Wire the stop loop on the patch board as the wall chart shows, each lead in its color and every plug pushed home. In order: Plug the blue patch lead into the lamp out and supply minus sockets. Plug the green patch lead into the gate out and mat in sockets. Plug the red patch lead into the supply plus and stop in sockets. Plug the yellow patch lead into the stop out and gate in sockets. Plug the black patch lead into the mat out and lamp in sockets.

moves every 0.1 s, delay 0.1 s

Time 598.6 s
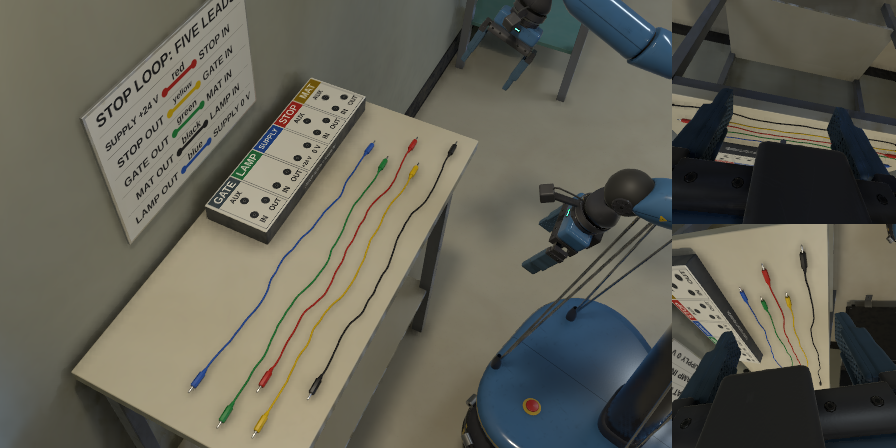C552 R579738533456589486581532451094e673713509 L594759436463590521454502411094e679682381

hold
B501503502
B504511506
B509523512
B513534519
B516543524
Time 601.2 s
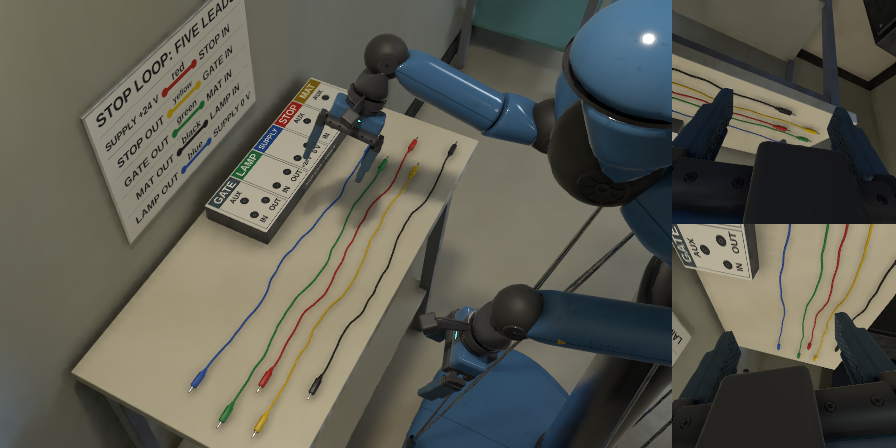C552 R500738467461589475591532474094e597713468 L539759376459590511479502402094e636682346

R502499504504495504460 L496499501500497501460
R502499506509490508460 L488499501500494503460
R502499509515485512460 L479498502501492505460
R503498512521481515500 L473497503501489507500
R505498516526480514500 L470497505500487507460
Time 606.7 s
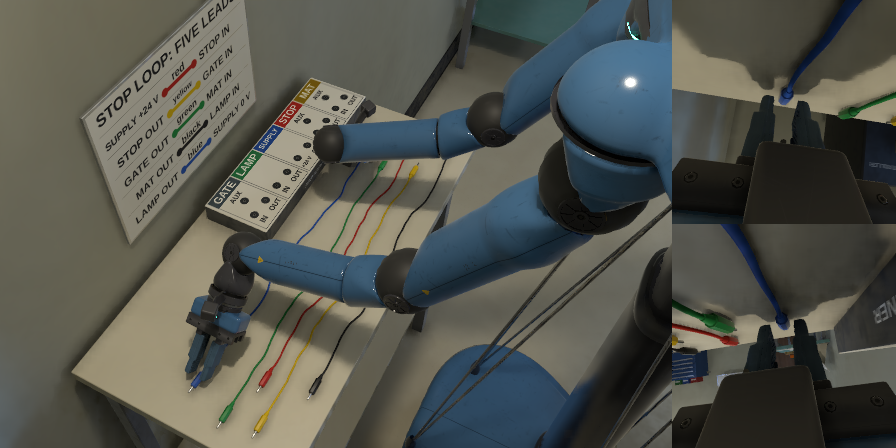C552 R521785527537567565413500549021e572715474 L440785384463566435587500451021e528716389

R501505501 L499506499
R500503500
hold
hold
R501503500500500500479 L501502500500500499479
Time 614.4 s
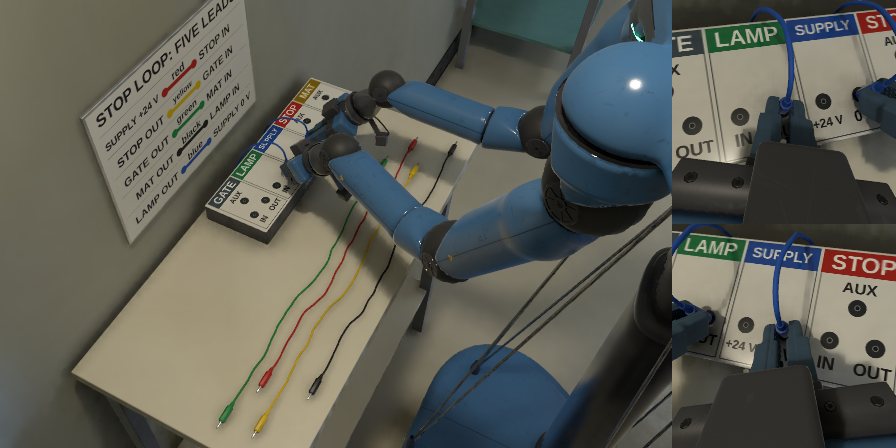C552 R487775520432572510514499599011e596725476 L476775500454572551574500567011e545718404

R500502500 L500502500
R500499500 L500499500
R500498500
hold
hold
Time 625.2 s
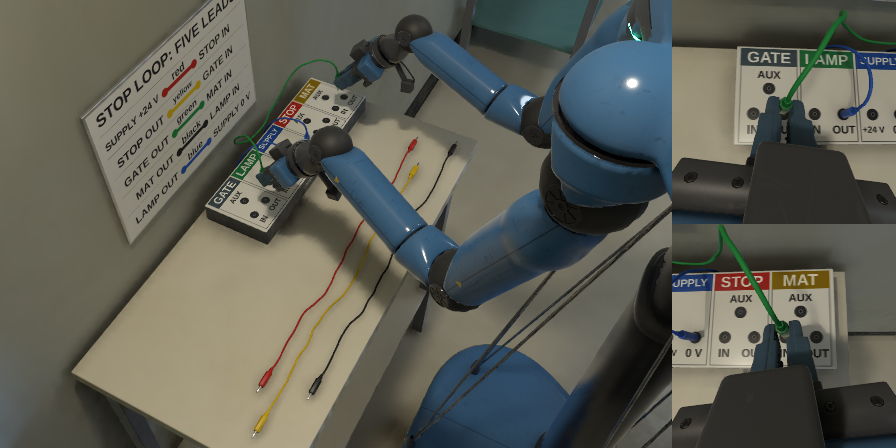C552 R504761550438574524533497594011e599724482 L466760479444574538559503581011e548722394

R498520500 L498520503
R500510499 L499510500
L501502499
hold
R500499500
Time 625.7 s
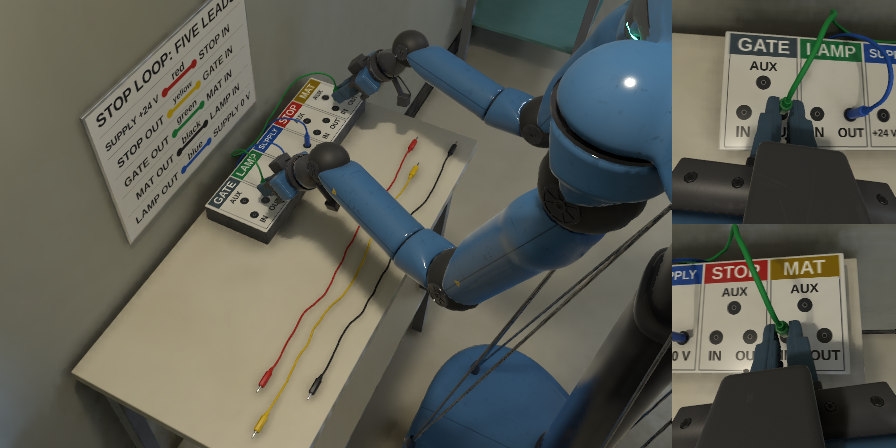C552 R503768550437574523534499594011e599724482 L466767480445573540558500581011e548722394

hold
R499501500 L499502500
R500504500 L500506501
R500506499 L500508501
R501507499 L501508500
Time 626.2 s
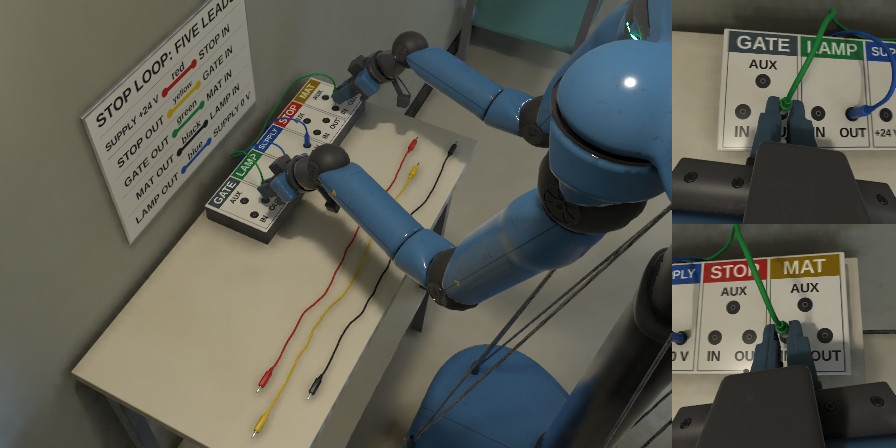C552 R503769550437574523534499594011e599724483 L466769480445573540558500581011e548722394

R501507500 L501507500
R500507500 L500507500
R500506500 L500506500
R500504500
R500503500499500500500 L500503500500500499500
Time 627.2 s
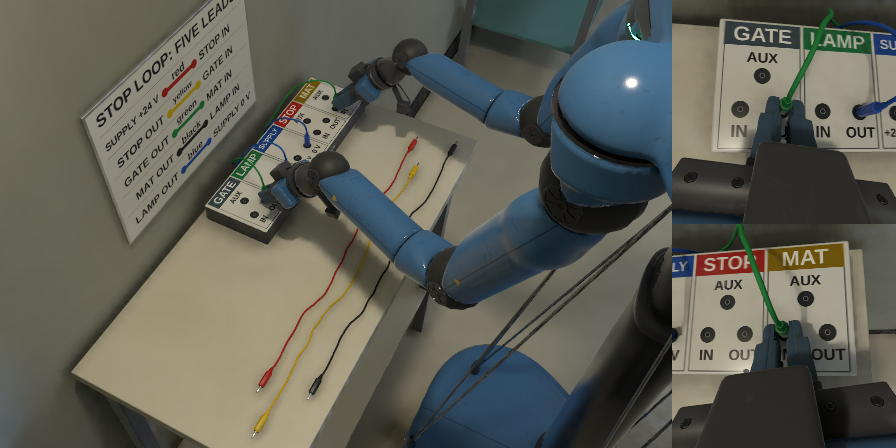C552 R503773550436574523534500594011e599724483 L466773480444573540558500581011e548722395

R500512500 L500513500
R499512500
R499509500 L500508500
R500503500 L500503500
R500498500 L500499500
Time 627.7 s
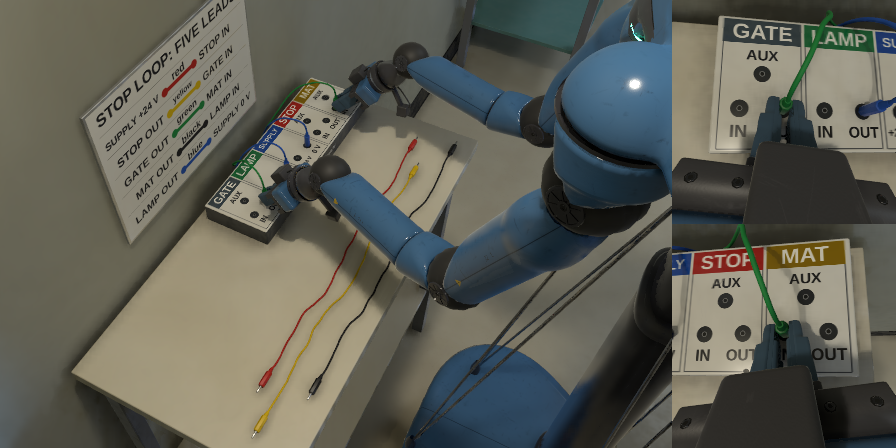C552 R503775550436573523534500594011e599724483 L466775480444572540558500581011e548722395

L500498500
R500497500
hold
hold
R500497500501500501514 L500498500501500500515
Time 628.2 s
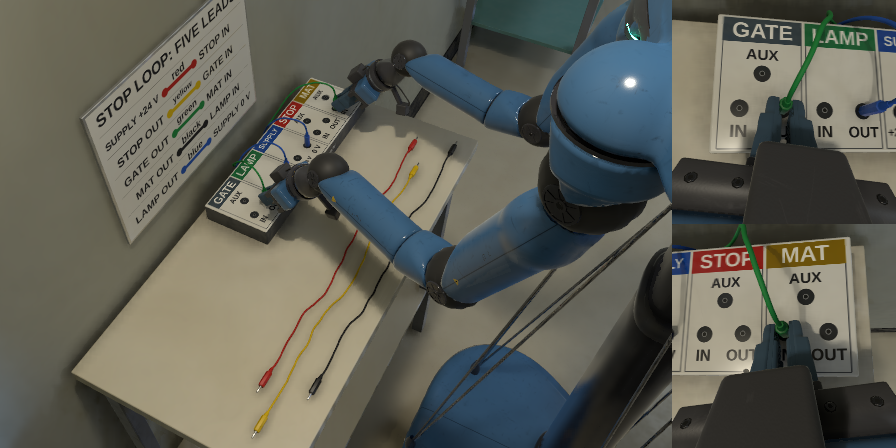C552 R503775550437574522534500594011e598724483 L466775480445574539558500581011e547722395

R500497500501500501510 L501498500501500500510
L501498500500500501500
hold
L501500499
hold
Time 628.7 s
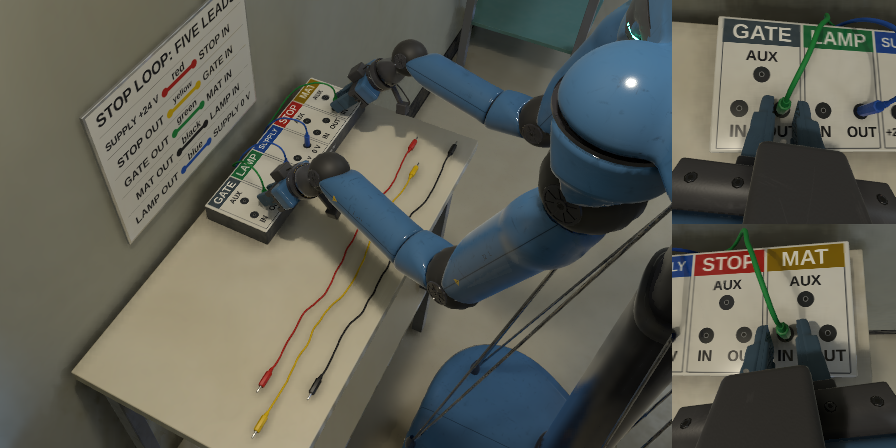C552 R503774550436574523534500594023e599724483 L466774480445573540558500581021e548722395

hold
hold
hold
hold
R507493497 L505493494
R514486494503499499500 L510486487498501502500
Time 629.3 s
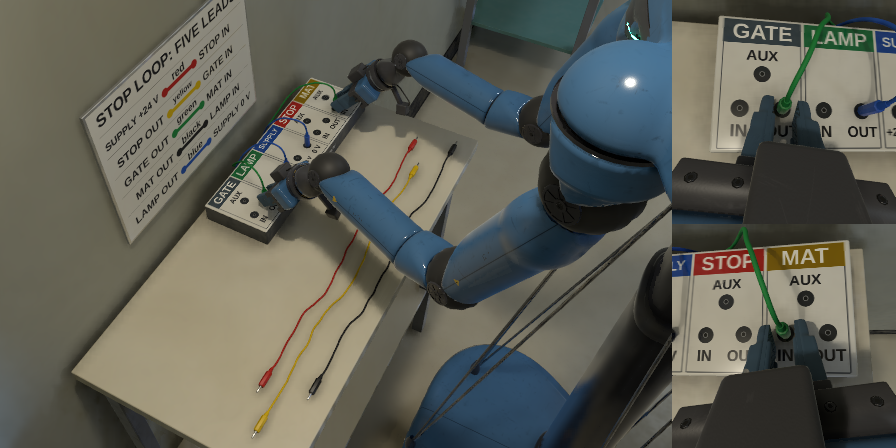C552 R503774550436574523534500594021e599724483 L466774480445573540558500581021e548722395

R520481490511496495500 L513482477490503507500
R522480486519494492500 L513480468482506511500
R522483485522493489500 L511483463478507512500
R520488486523493487500 L508488461475507511500
R518492486523493484500 L504492459473507509500
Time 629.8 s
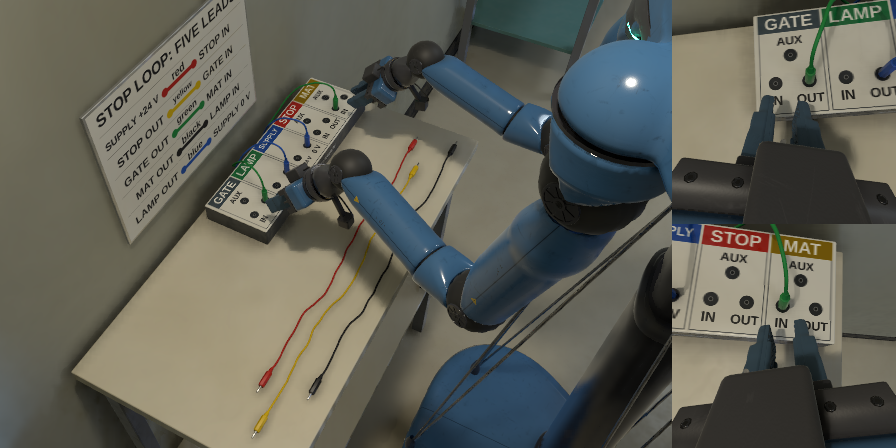C552 R513765544443574536524473593021e608727473 L472765466437573528563526573021e556726386

R517495486521492482500 L503495458472507507500
R516497486519492481500 L503498457472507505500
R517498485518493479500 L502499457472507503500
R516500485516494478500 L502500457471507500500
R516502485514494476500 L502501457471506498500
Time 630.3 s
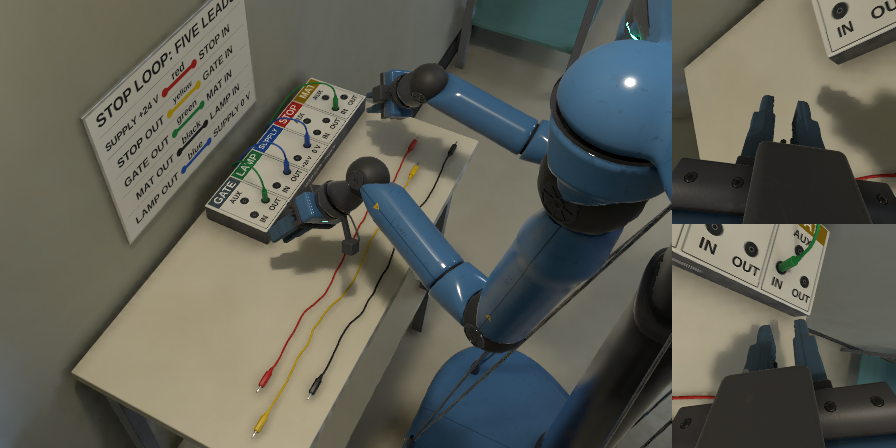C552 R523762536462572558494436576021e616728466 L474762443430572499566564540021e561728379

R515503486512493475500 L501503458472506496500
R514504487510493474500 L500505459472506493500
R513506488508494473500 L501506462473506490500
R512506489506494473500 L501506465474506489500
R512507490503494473500 L501507467475506487500
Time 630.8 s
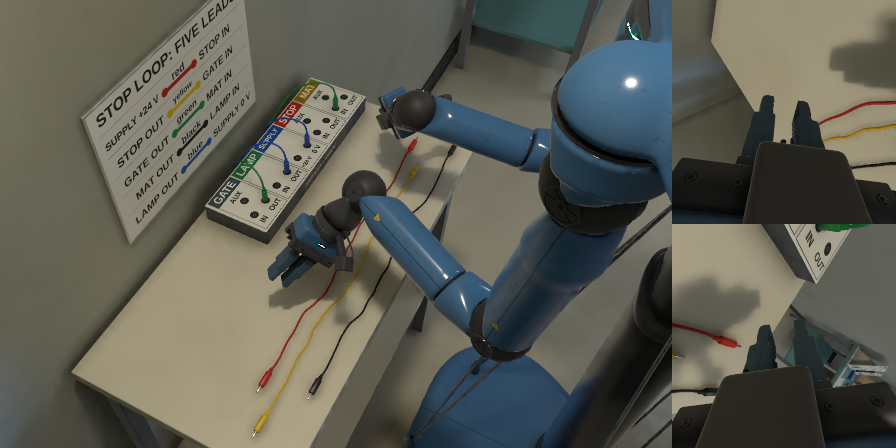C552 R531764528488570570452434558021e615728465 L474764420435570470575566495021e563728376

R512508490501495472500 L501508469476506485500
R511509490499495472500 L501509471477505483500
R510510491496495472500 L501510472479505481500
R510513492494495473500 L501513473481505480500
R510515493493495476500 L501515474484505480500
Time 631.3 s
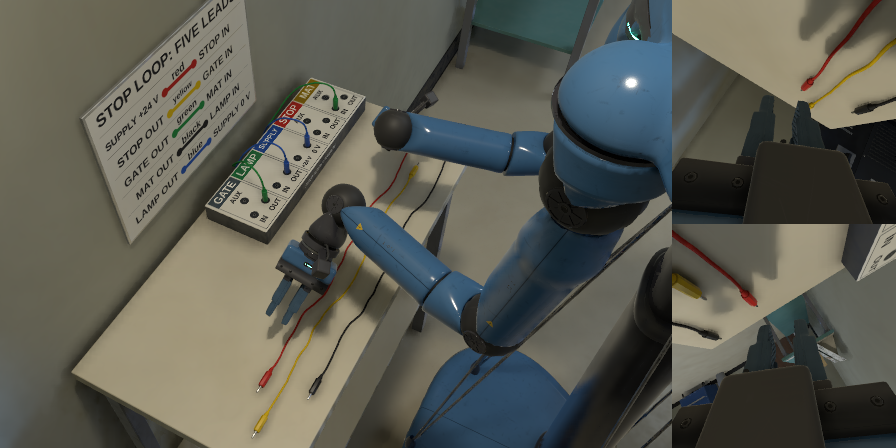C552 R537769523518568571419469550021e606727467 L475769403452568446587531462021e559727378

R509517495493496482500 L500516480489503484500
R506516498495498488500 L500516487493502489500
R503510499497499494500 L500509495
L501502499499500499500
hold
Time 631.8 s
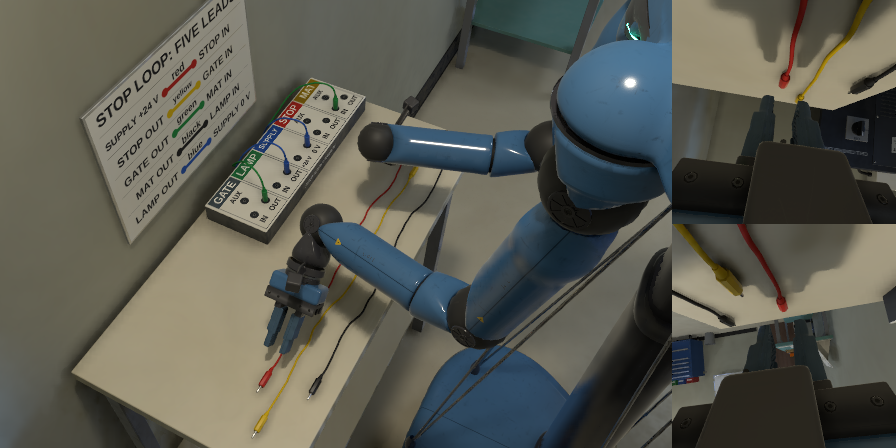C552 R541777521534567566411500546021e599726468 L475777394466567435589500454021e555727380

hold
R504504507501501500500 L496504494
R507508513 L492508488
R508511517 L491511484
R509513517500501500500 L491512484
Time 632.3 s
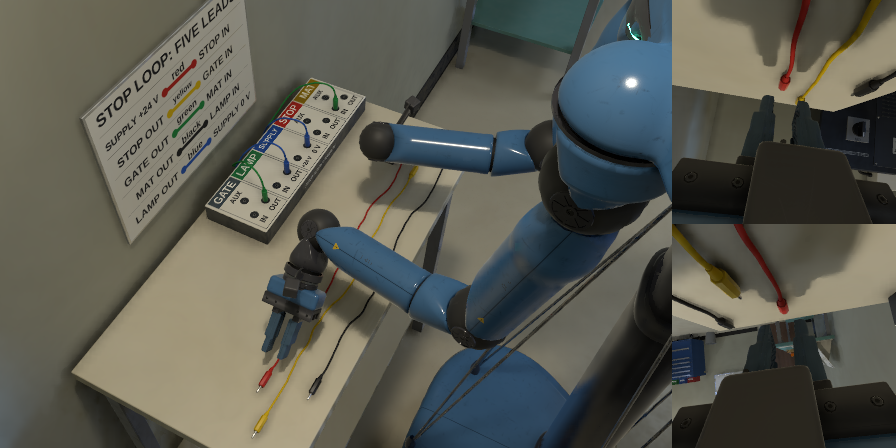C552 R543779524535567566412500547021e599726468 L473779391466567434589500454021e554727380

R509514515 L492513486
R506513511 L494513489
R503511506 L497511493
R501509503 L499509497
R501505501
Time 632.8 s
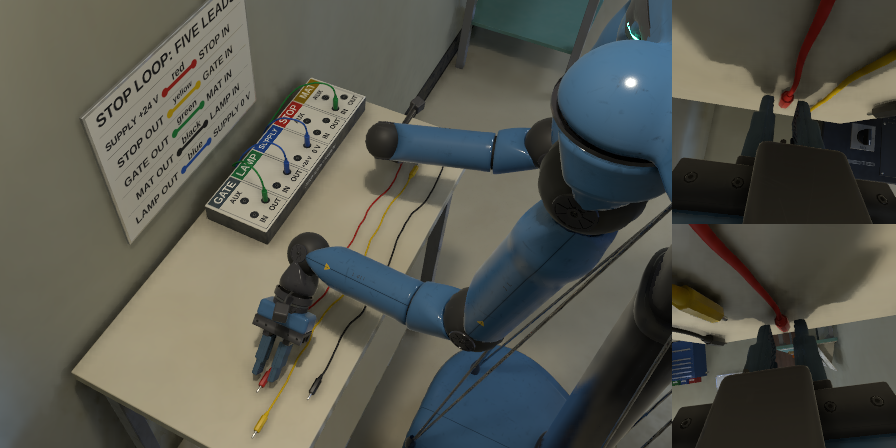C552 R546786531536567565412500548021e600726470 L469786384466567434589500454021e553726379

L500501500
hold
hold
R500501500500500500479 L500501500500501500479
hold
hold
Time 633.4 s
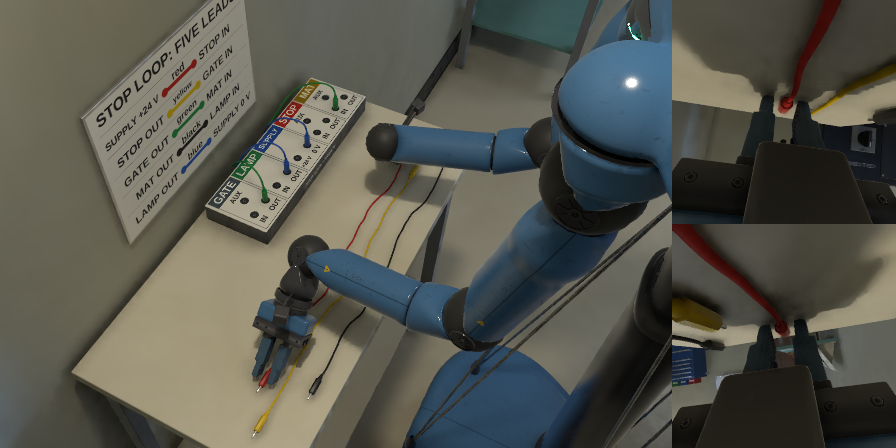C552 R546787531535567565412500548021e599726470 L469787384465567434588500453021e553726379

hold
hold
hold
hold
hold
R499491502501500501500 L499491501501500501500
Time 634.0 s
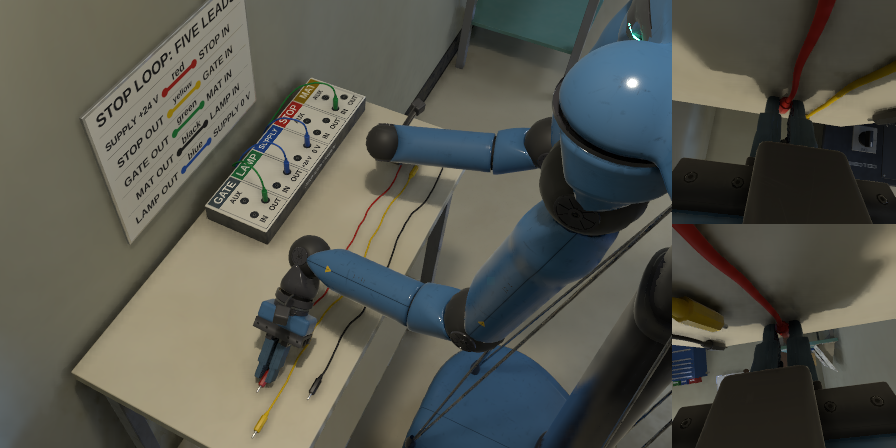C552 R547787531536567565412500548011e599726470 L469787384465567434588500453011e553726379

R497479505501500503500 L497479504502500502500
R494466510503500508500 L493466510505499507500
R490457516505500513500 L489457516508499512500
R486454521507500518500 L486453522511499516500
R482454526508501522500 L482455526513499519500
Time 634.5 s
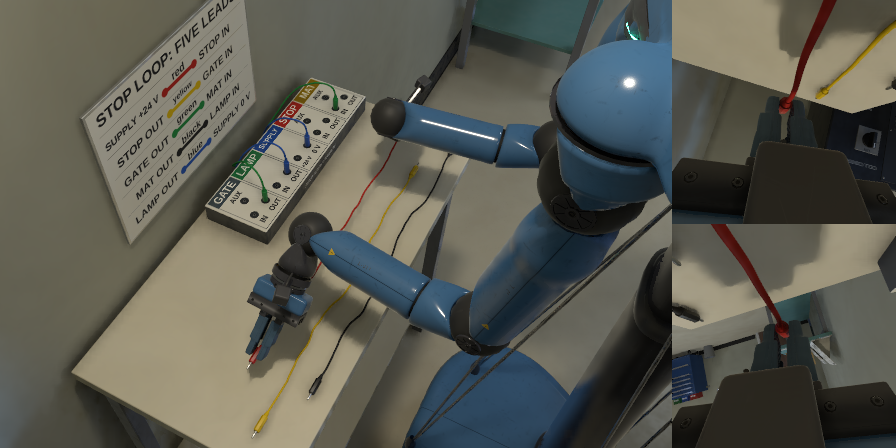C552 R543771536525568569414483547011e603727469 L465770390456568441588517455011e556727378

R479457530507501522500 L479458530514499517500
R476461532504501520500 L477461533514499514500
R475466535502501518500 L477467537514498512500
R474471538500501517500 L476472541515498510500
R472475539499502517500 L474475543515498509500
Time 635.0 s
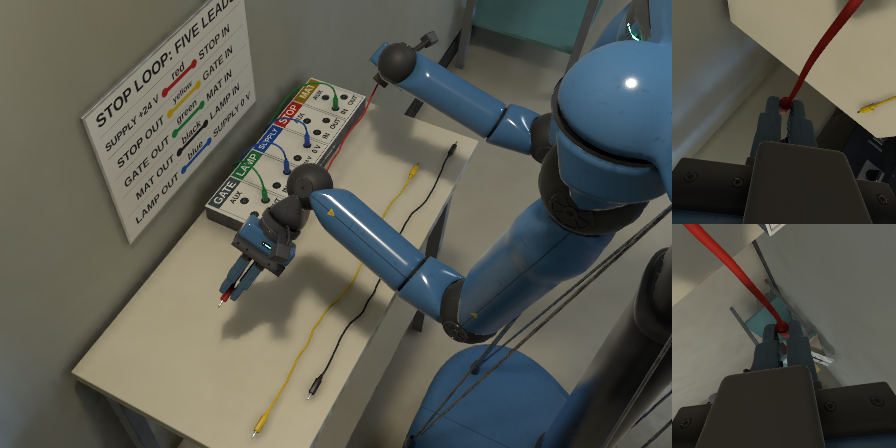C552 R531749554500567574428448547011e601726473 L454749408439567458579552467011e552726382

R470479538499502517500 L473479544514498508500
R467483538498502516500 L470483544514498507500
R465487538498503515500 L467487543514497507500
R463492538497504515500 L466492543515496507500
R463496537496504516500 L467496544515496506500
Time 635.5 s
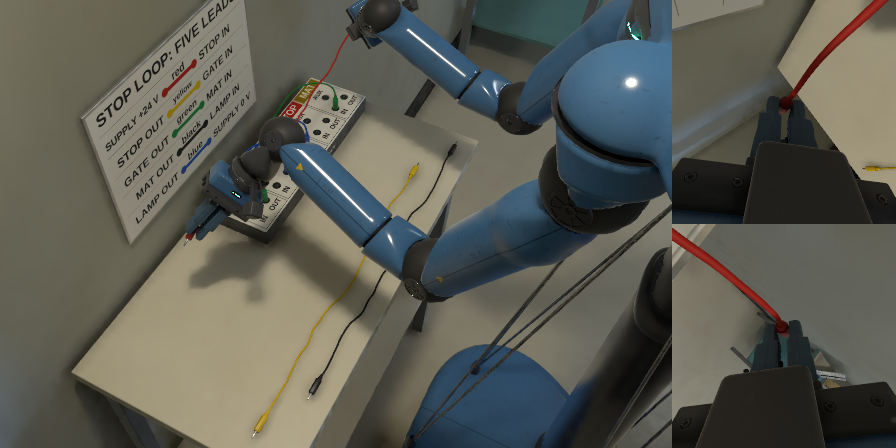C552 R513739576484567573450431552011e587720486 L437739433431567473572569488011e538719396

R464501535495504516500 L470501546516496504500
R467507528494504515500 L477506547516497503500
R477514507493503512500 L496513545514498501500
R487518484493501509500 L517518542511498500500
R496517467494501507500 L533516537509499499500
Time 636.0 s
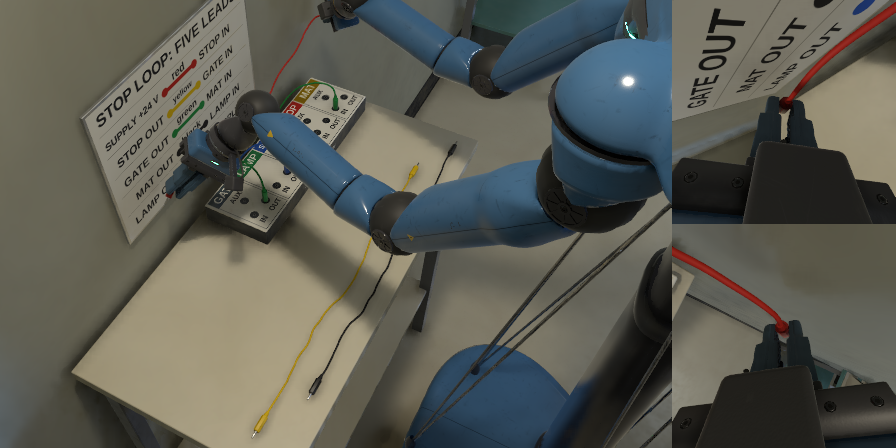C552 R496743589472568567473427563011e575709499 L427743458429569486568572513011e526707409

R503512458494501506500 L542512533509499498500
R507507455492501506500 L546507531510499497500
R506504456489502508500 L546503531513498496500
R503502456484503511500 L544501534517497494500
R500500455480503513500 L542499538522497492500
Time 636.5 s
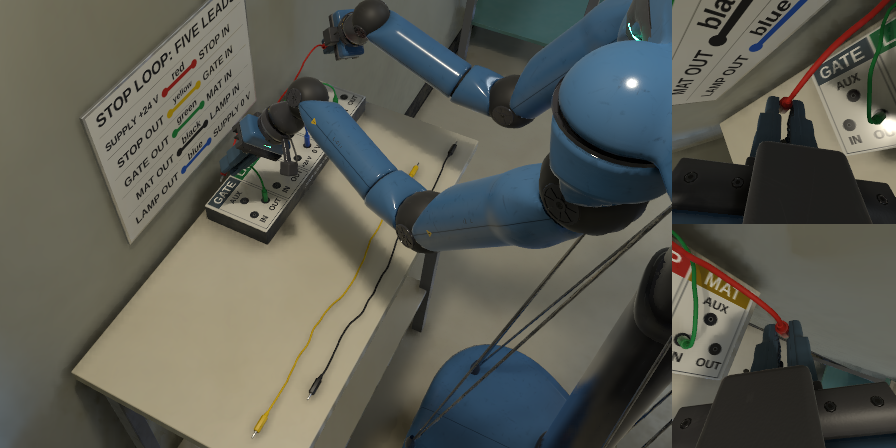C552 R498748566463574556485435575011e583717489 L451748477433574500571564530011e536710413

R497498455478503514500 L541498539525497490500
R496498455476504515500 L539497539526496489500
R495499457475504515500 L537498537526496489500
R495502459476504515500 L535501536526496489500
R496516465478504513500 L530515532523496489500
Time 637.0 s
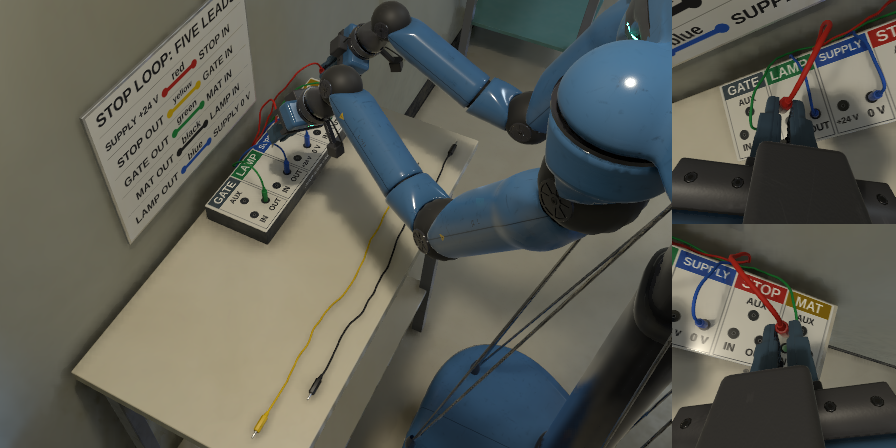C552 R496747541444578527505471596011e591722483 L473747498447578532576528558011e543714411

R496529473481504511500 L523529527520496491500
R495536484487503507500 L513536519514497494500
R494537493492502504500 L504537512508498496500
R495531497496501502500 L500530507504499498500
R498522499498500501500 L499522503502500499500
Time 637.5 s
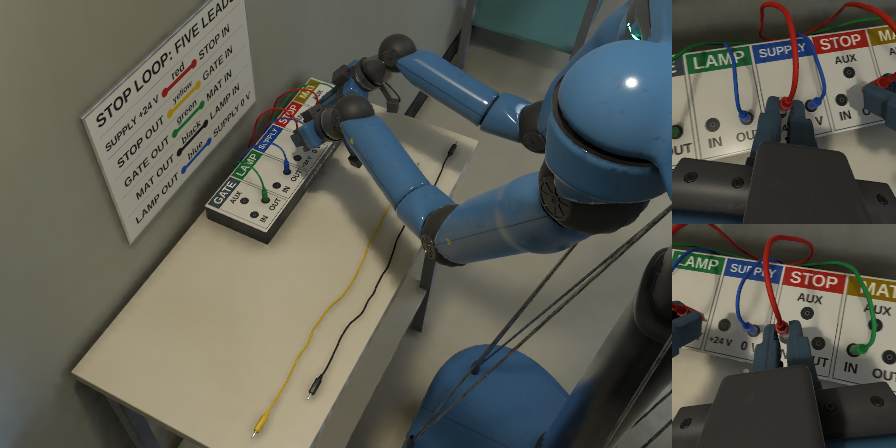C552 R493764531434574510514498599011e597724479 L482763510454574549574501567011e547715410

R499510499 L499511500
hold
R501499499 L500500499
hold
L500500500
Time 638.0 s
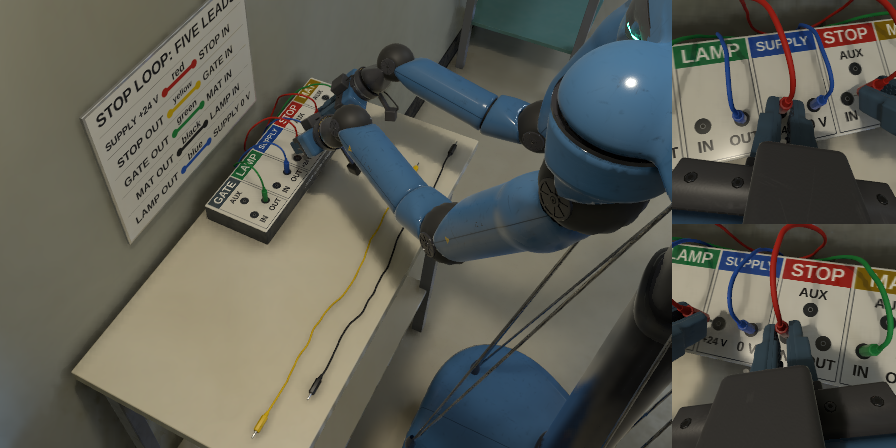C552 R492768531433574509514500599011e597724479 L482768510455574550574500567011e546715411

hold
hold
L500500500
hold
hold
R500504499 L500504500
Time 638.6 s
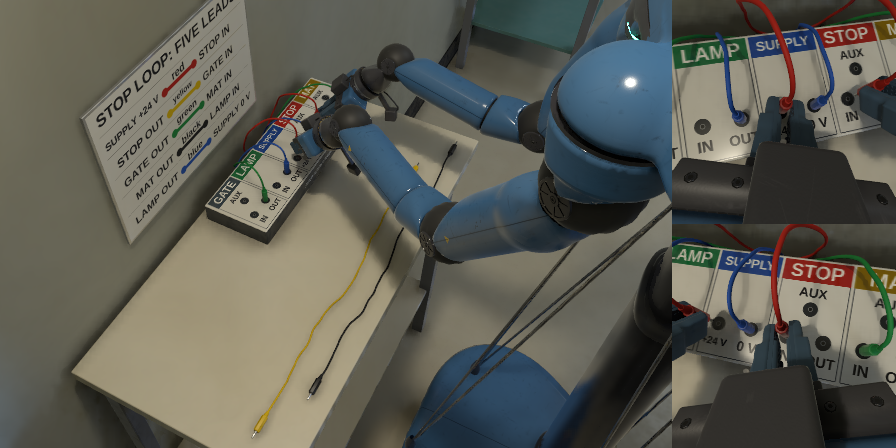C552 R492768531433574509514500599011e597724479 L482768510455574550574500567011e546715411

R500508498 L500507500
R500508499 L500507500
R500507500 L500507500
R500507500 L500507500
R500506500 L500506500
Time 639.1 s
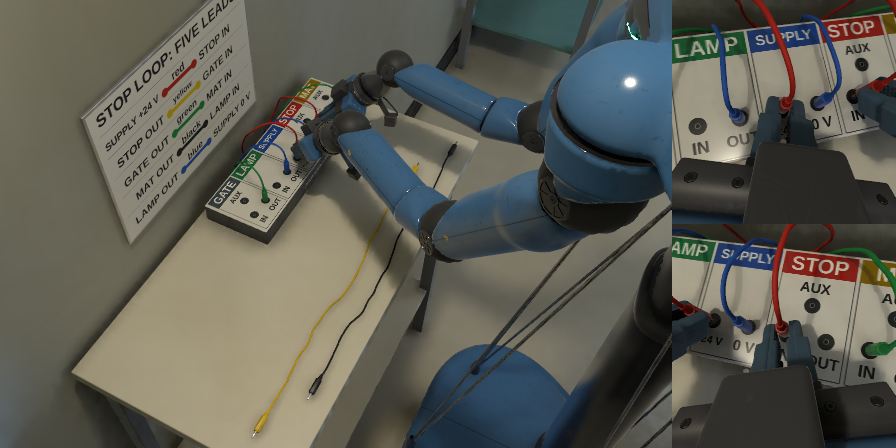C552 R492772530433574509513500599011e597724479 L482772510455574550574500567011e546715411

R500504500 L500505500
L500503500500500500500
hold
hold
R500506500 L500506500
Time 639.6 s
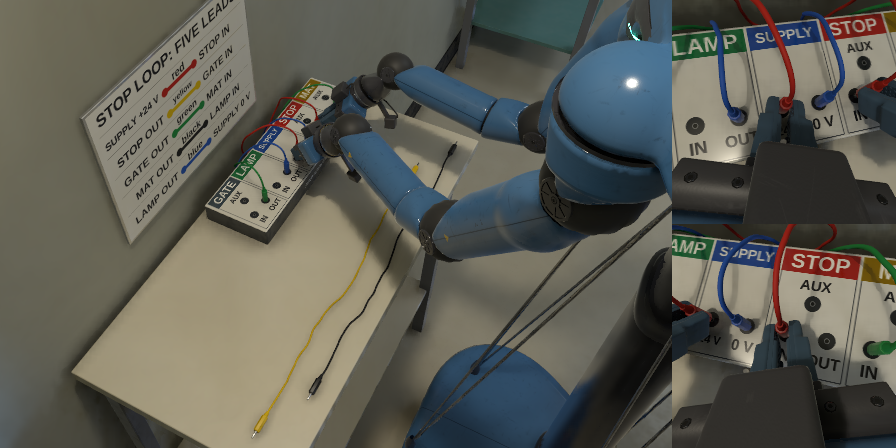C552 R492773530433574510514499599011e597724479 L482773510454573550574500567011e546714411

R500509500 L500509500
R500511500 L500511500
R499513500 L500513500
R499512500
hold
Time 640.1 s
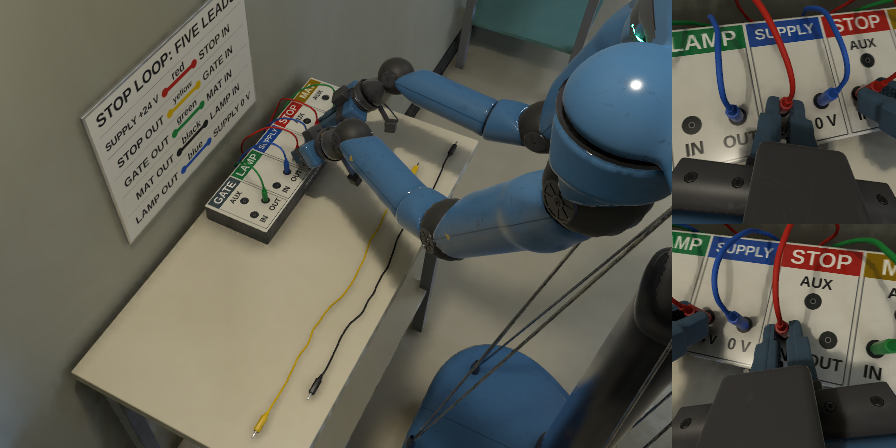C552 R492775530432573510514499599011e597724479 L482775510453572551574500567011e545714412

R500503500 L500503500
R500499500 L500499500
R500498500 L500498500
hold
hold
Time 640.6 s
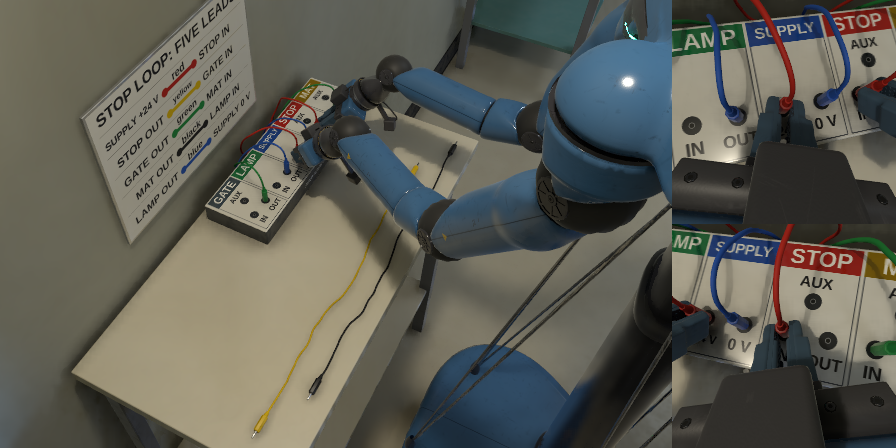C552 R492775531433574509513500599011e597725479 L482775510455574550574500567011e545714412

hold
R500498500500500501515 L500498500500500500515
R500498500500500501510 L500498500500500500510
hold
hold
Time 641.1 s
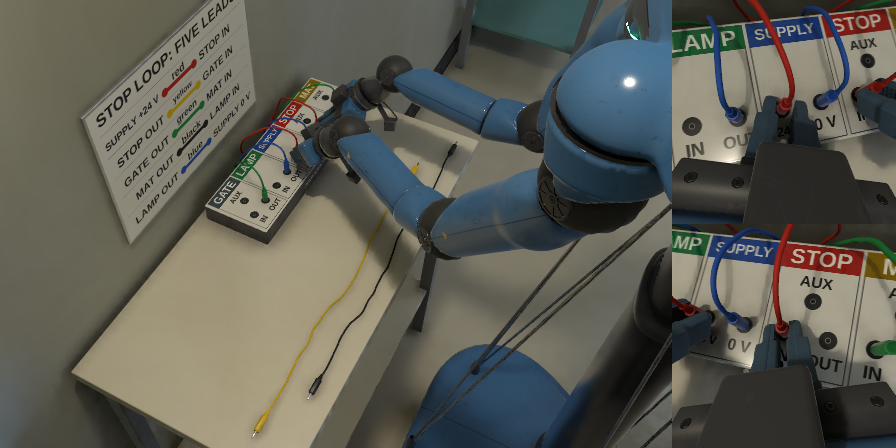C552 R492775531433574509513500599011e597724479 L481774510455574550574500567022e545714412

hold
hold
hold
hold
R507494498501500500500 L504493493500500501500
R514486496503500499500 L507486483499501502500
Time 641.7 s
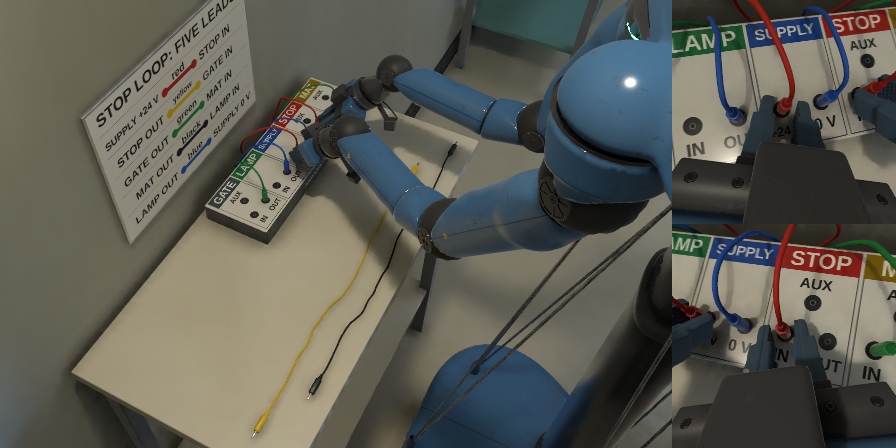C552 R492774531433573509513500599021e597724479 L482774510455574550574500567021e545714412

R521482493510498498500 L508482469493502507500
R524481490518496497500 L506481456487503513500
R524484488522495494500 L504484448483504515500
R522488487524494492500 L500489445480504515500
R520491488523495491500 L496493444478504514500
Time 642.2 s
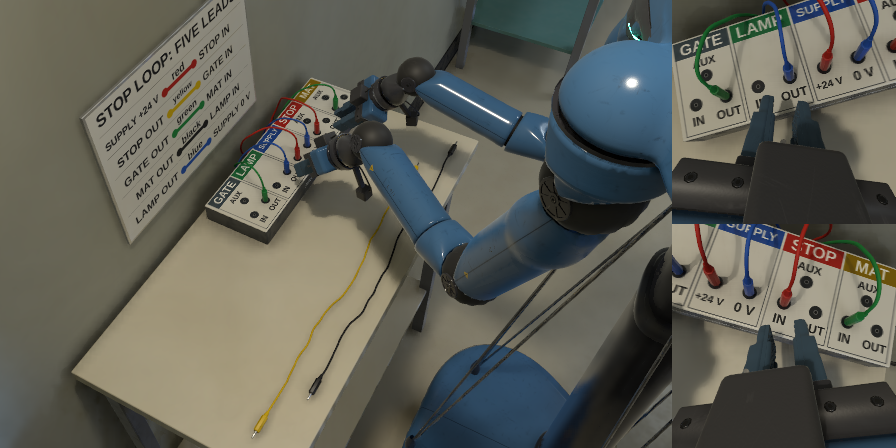C552 R504765526437573527506471595021e608728471 L485765488443573538575528560021e554723397

R519494489521495490500 L495495444478503511500
R518496488519495488500 L495496443478503509500
R518498487518496486500 L495498442478503508500
R518498487518496485500 L495500442477503506500
R518500487517496484500 L494500442476503504500
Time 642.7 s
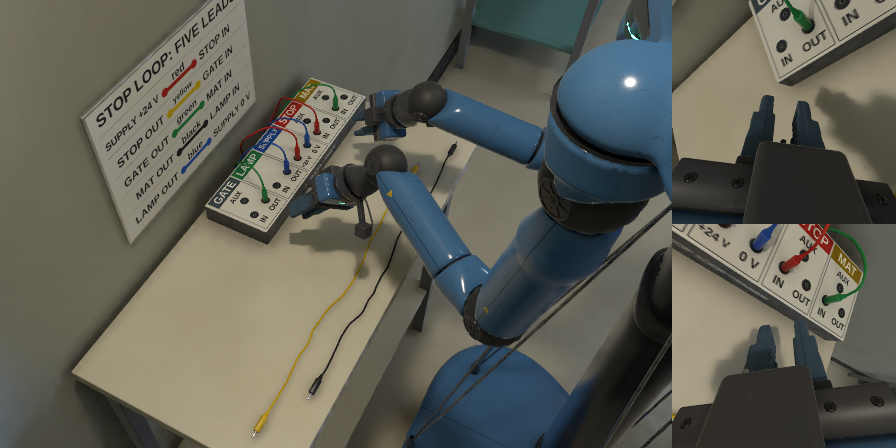C552 R515762519451572549486438577021e619728464 L482762457431571513570562535021e561727381

R518501488515496483500 L494501442476503502500
R518503488513496481500 L494503442476503500500
R518504488512496480500 L494504442475503498500
R517504487511496479500 L494504442475502496500
R517505487510496476500 L495505443474502494500
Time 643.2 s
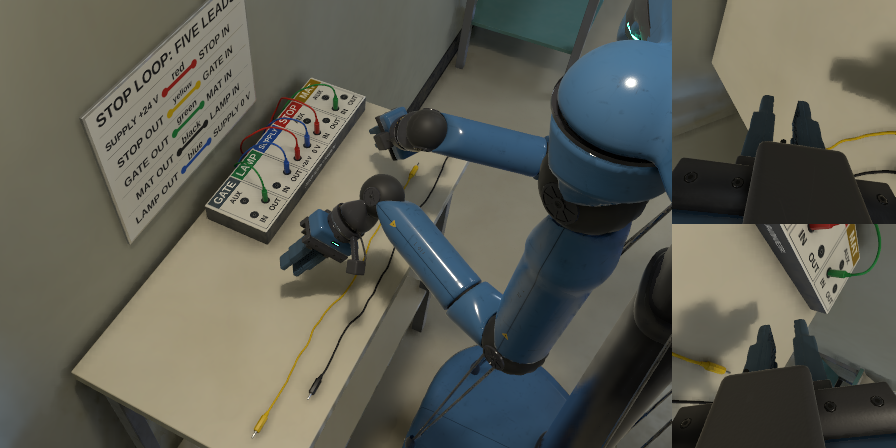C552 R525763511471570565456430556021e621728464 L479764425431570485571570499021e567728371

R517506488509496474500 L495507444473503491500
R517507489506496472500 L495508446474503488500
R516508489504496472500 L495509449475503486500
R515510490501496472500 L496510451476503483500
R515511490499496471500 L496511453477503481500
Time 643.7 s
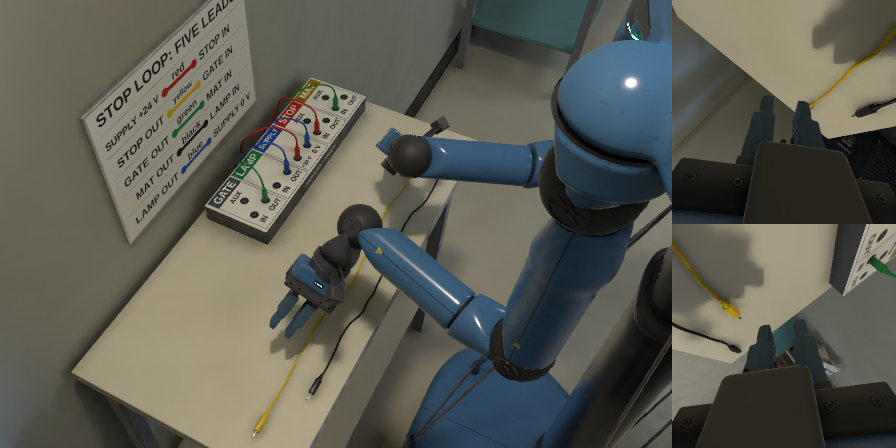C552 R534767505501568573422455543021e615728464 L476768395444569455582545466021e569728368

R515513491497496472500 L496514455480503480500
R514516492495497475500 L497516458483502480500
R511517495495498482500 L498517469488501485500
R507515498496499489500 L498516482493501490500
R504509500498500494500 L499509491496501495500
